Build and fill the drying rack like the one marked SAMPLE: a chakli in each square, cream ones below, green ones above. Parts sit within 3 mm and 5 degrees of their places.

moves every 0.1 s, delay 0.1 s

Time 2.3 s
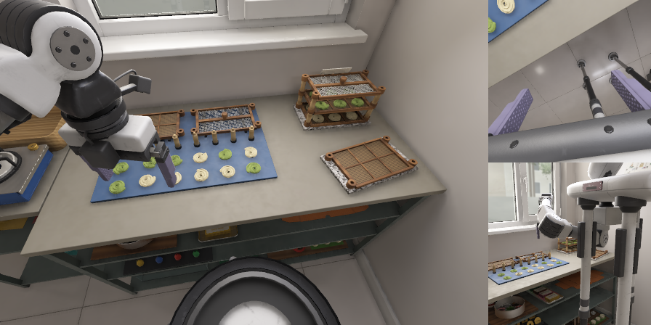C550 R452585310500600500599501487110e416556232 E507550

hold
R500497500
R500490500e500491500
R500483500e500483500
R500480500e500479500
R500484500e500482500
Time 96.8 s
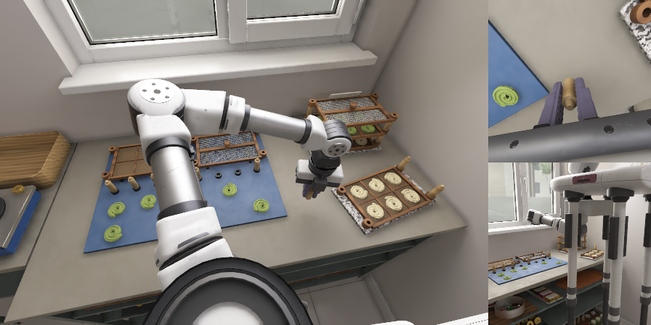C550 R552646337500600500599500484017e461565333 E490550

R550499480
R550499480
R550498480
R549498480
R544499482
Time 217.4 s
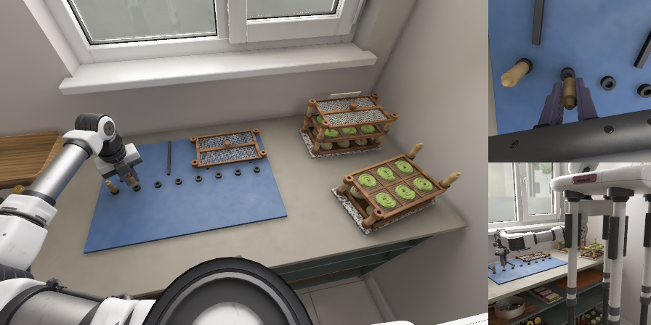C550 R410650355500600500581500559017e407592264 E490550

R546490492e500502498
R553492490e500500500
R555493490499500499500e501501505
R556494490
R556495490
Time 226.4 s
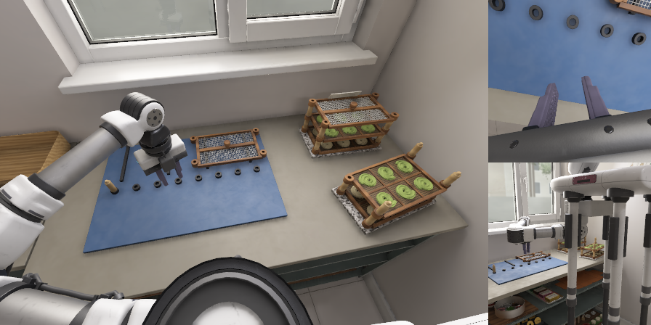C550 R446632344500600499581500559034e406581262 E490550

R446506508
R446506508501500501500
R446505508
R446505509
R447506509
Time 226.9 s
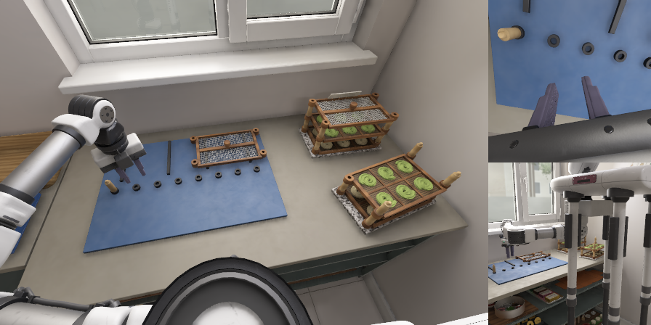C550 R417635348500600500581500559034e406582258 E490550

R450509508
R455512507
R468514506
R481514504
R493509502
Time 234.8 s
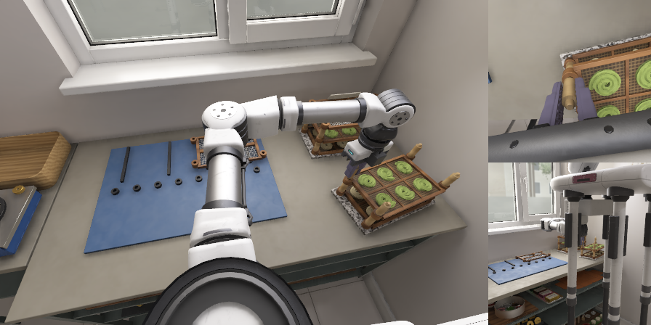C550 R580635349500600500593500536017e489582341 E490550

R500505500
hold
hold
R500501500500500500513
hold
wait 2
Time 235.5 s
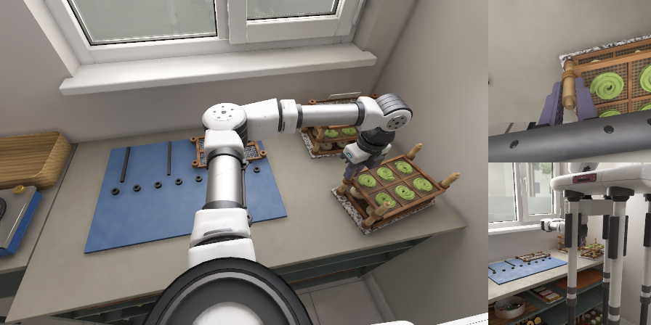C550 R580637349500600500593500536017e489582341 E490550

hold
R500500500
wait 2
R500490500
R500480500
R500474500
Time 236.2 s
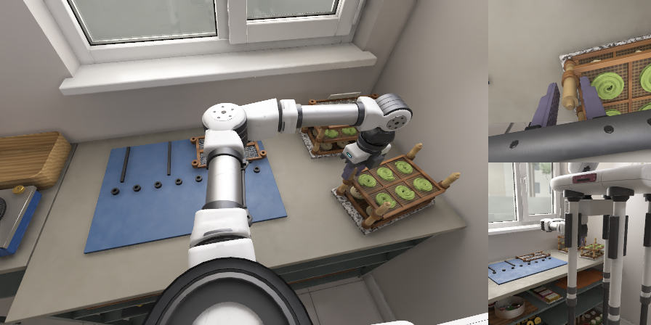C550 R580636349500600500593500536030e489582341 E490550

R499472500
R494468503500501500500
R487467507500502500500
R474477513500502500500e478493497
R463491519500502500510
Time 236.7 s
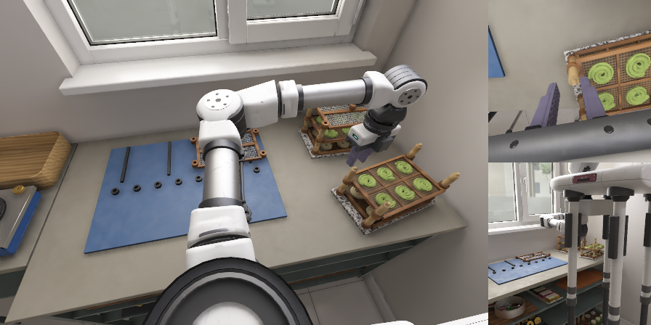C550 R577620351500600500594500534030e487574341 E490550

R455503524500503500500
R451510525
R450514525499502500500
R451514525500503500500
R451514525
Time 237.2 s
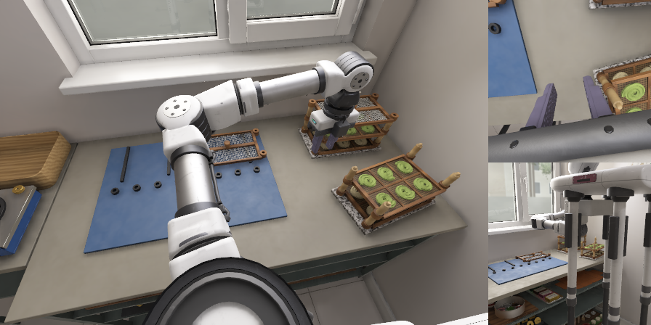C550 R557620362500600500595499531038e467576337 E490550

R451514525500502501500
R451514525500502501500
R451514525500503500500
R450514525
R451514525500502500500
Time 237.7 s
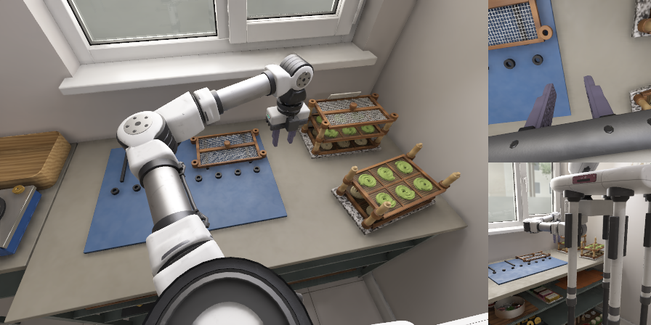C550 R528628377500600500597500526040e450580329 E490550

R451514525500502501500
R451514525500503501500e484511488
R451514525e487509490
R452515525501502500500e488507490
R455518523501502500500
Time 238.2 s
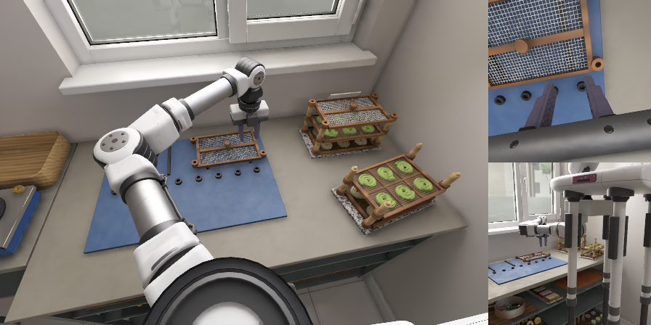C550 R502636390500600499598500522040e441584323 E490550

R462523519500503500500
R475524513
R488519507
R496511503
hold
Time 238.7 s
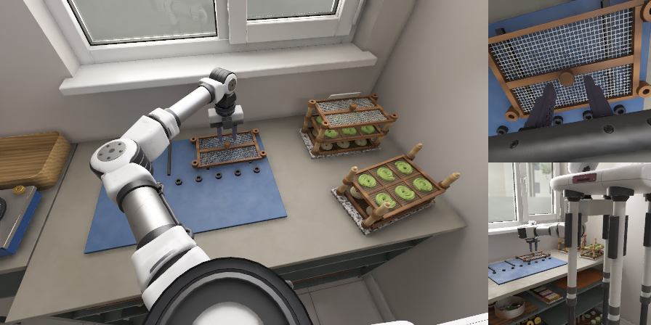C550 R485647399500600499598500518040e439589321 E490550

R500500500
hold
hold
hold
R499508500501501500500
R498516500
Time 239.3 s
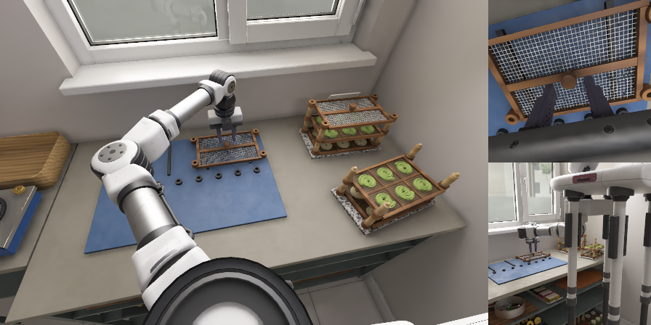C550 R484648400500600500598500518040e439590321 E490550

R499519500
R500515501
R500509500
hold
hold
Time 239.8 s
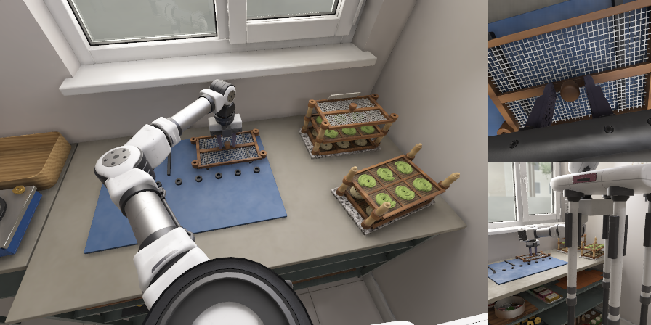C550 R484656400500600500598500518040e439593320 E490550

R500500500500500500473
hold
hold
hold
hold
hold
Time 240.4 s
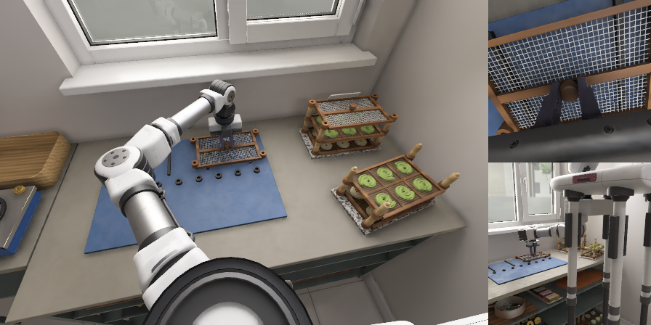C550 R484656400500600501598500518023e439593320 E490550

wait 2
R501490500
R504480499
R514472495500499500500
R526470490
R534467486499499500500
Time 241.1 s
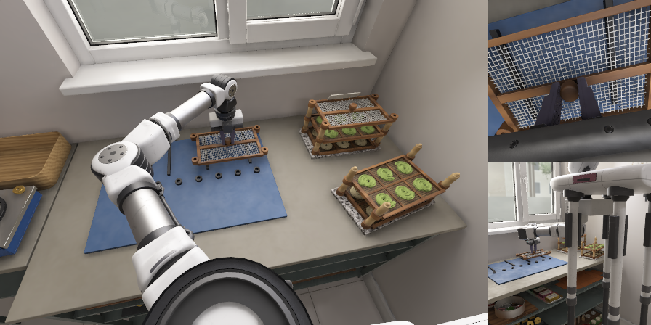C550 R487649399500600501598500518023e439590320 E490550

R539466485499498500500e509487508
R540465484500498500500e511488509
R541465484500499500500
R541465484500499500500
R541466484500498500500
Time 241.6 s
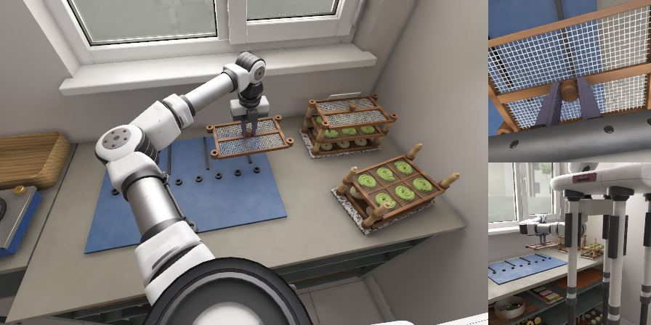C550 R507631390500600501598500521023e444582325 E490550

R541466484
R542468484499498499500e522475511
R545473482e524472510
R547478482500498500500e527476510
R550482481
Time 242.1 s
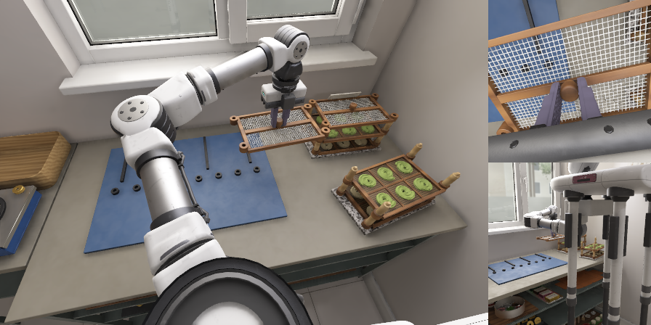C550 R529613381500600500597500524023e455569331 E490550

R551487480500498500500
R551491480
R551493480500499499500
R551496480500498499500
R552500480
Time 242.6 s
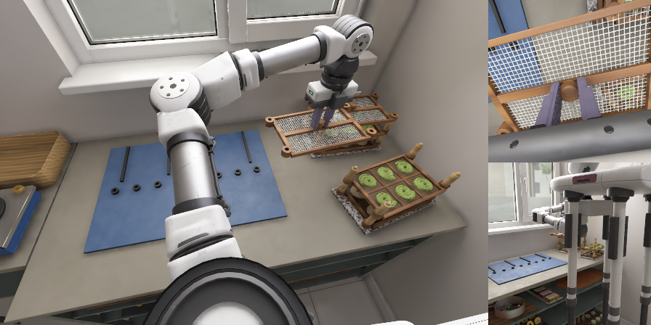C550 R556606370500600500596500527023e473563336 E490550

R552503480500499500500
R552505480500498500500
R552506480
R552507480500499500500
R551508480500499500500
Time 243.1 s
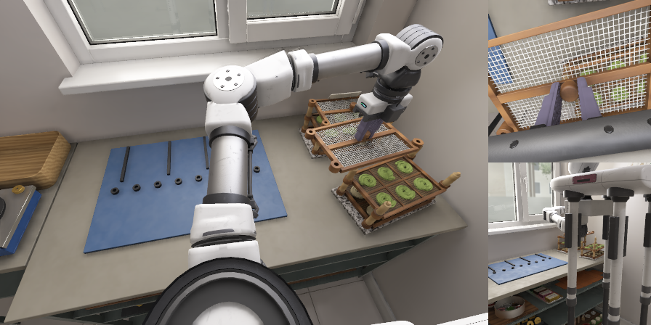C550 R584608359500600500595500530023e496562339 E490550

R551508480500498499500
R548509481
R543512483501498500500
R532513487
R520512492
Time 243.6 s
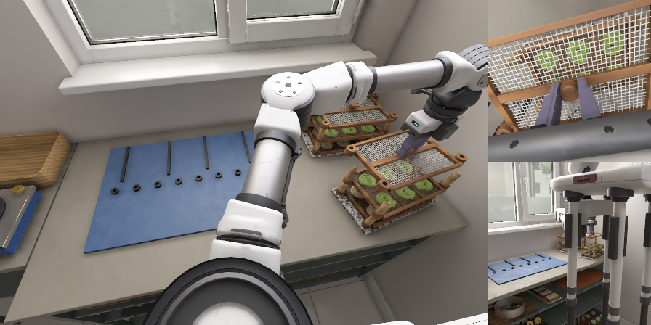C550 R610613349500600500594500533023e520564336 E490550

R509506497500500499500
hold
hold
hold
R499507500500499500500
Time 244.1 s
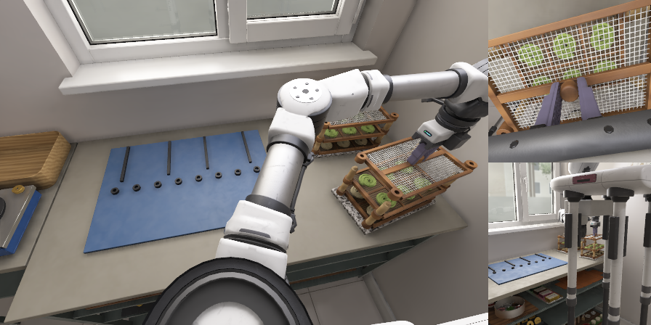C550 R616616346500600501594499533023e525566335 E490550

R499514499500498500500
R500514499500498500500
R500509500
R500506500
R500505500
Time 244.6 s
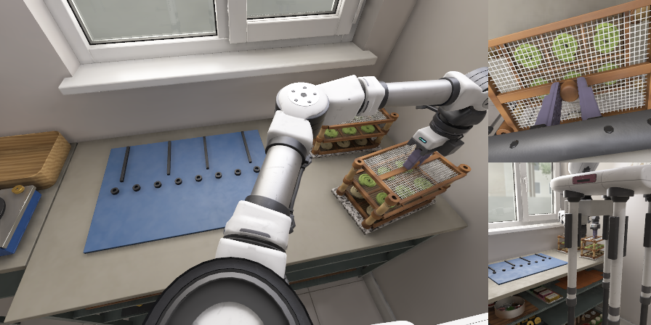C550 R615621346500600501593499536023e525568335 E490550

R500503500
R500501500
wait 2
R500501500
R500503500
R500504500
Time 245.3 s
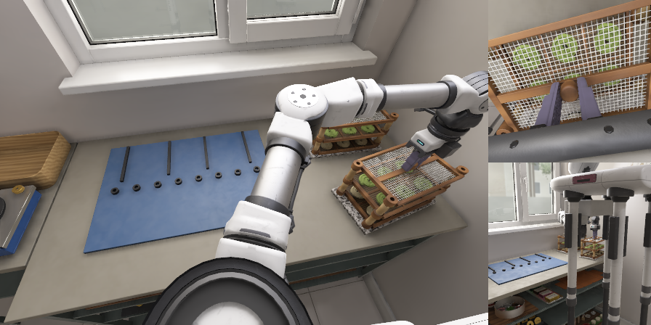C550 R615623346500600501593499536023e525569336 E490550

R500503500
hold
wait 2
R500501500500500500514
hold
hold
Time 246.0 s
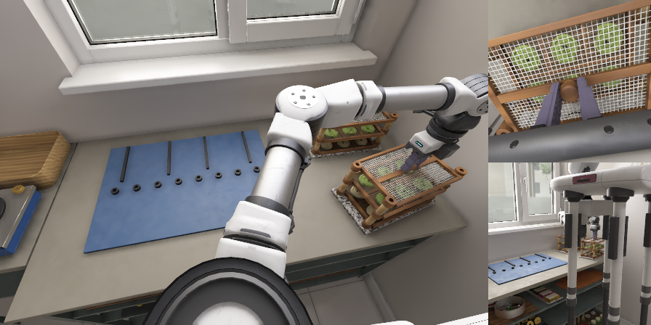C550 R616624346500600501593499536023e525570336 E490550

hold
hold
hold
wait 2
R500491500
R499482500
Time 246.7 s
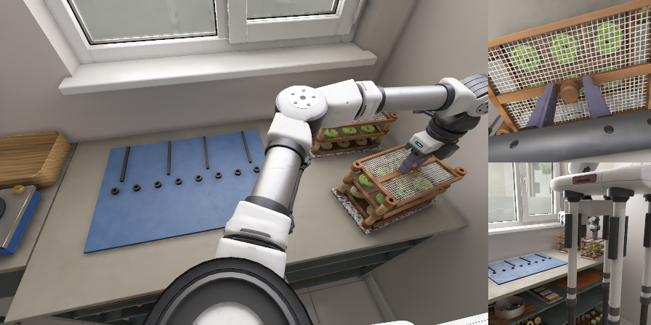C550 R615624346500600501593499536037e525570336 E490550

R497476497
R493474494
R483474486
R473474478
R469475475
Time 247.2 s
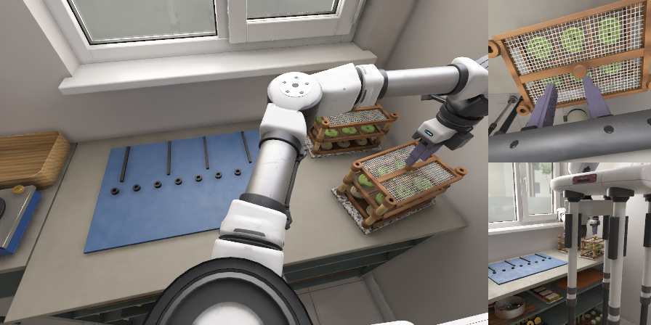C550 R610611342501600501593499536037e521563336 E490550

R470478476499500501500
R477484481e480494502
R485489488
R492495494
hold
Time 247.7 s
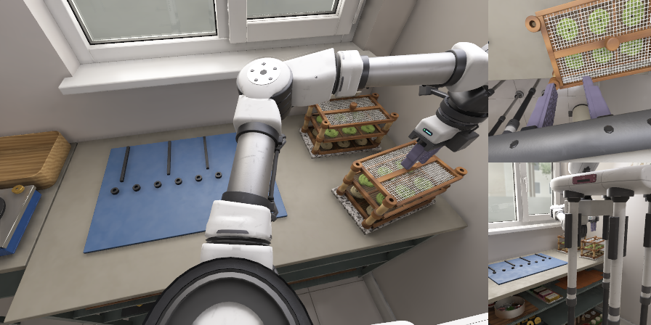C550 R598602332500600500593500536037e508558337 E490550

R500500499
hold
hold
hold
hold
